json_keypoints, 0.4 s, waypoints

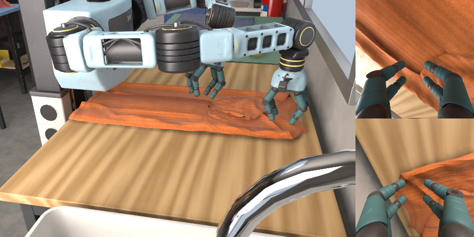R 595 -109 900, 0 0 -100, -97 26 0, 35, tips 19 -26 131, 19 26 131, -19 25 131, -19 -26 131. L 362 -14 909, -19 -26 -95, 78 55 -30, 36, tips 18 26 131, 19 -26 131, -19 -26 131, -19 26 131. Base. Camera 488 -980 1335, -18 86 -47, 98 20 -1
{"right": {"points": [595.9, -109.0, 1019.9, 622.2, -116.1, 899.8, 568.8, -101.8, 900.0], "thumb": [18.7, -25.9, 131.1], "index": [18.6, 25.6, 130.7], "middle": [-18.6, 25.3, 130.8], "ring": [-18.6, -26.0, 131.0]}, "left": {"points": [384.7, 17.2, 1022.8, 384.0, 1.3, 900.6, 340.4, -29.1, 917.6], "thumb": [18.5, 26.0, 131.0], "index": [18.6, -26.0, 131.1], "middle": [-18.6, -26.0, 131.0], "ring": [-18.6, 25.9, 131.1]}, "base": [0.0, 0.0, 0.000]}

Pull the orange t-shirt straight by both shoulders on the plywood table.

{"right": {"points": [596.1, -109.3, 1019.9, 622.7, -116.4, 899.8, 568.8, -102.0, 900.0], "thumb": [18.7, -26.2, 131.8], "index": [18.6, 26.0, 130.8], "middle": [-18.6, 25.8, 130.9], "ring": [-18.6, -25.7, 130.5]}, "left": {"points": [514.7, 78.5, 1035.9, 524.0, 73.6, 913.1, 475.4, 48.2, 923.1], "index": [18.6, -26.1, 131.1], "middle": [-18.6, -26.1, 130.9], "ring": [-18.6, 26.0, 131.1]}, "base": [-0.3, 0.2, 0.000]}
